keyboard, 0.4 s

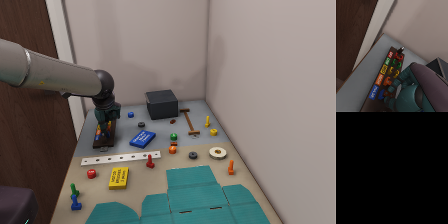R -231 440 753, -8 100 0, -8 0 100, 1, tips 15 35 124, 16 58 125, 7 45 65, -10 42 58, -22 41 53. Base. Camera 483, -1 45 89, 100 3 0

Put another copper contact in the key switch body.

> f2 s1 x1
